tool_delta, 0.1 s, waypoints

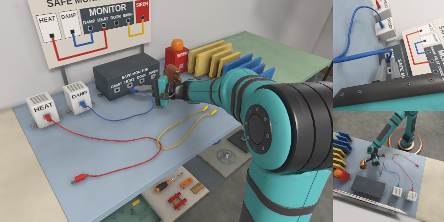R -94 505 766, -96 16 23, -14 -98 13, 12. Camera 579, 2 62 78, 100 -4 0

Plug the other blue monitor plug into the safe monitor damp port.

R495500506501498503494
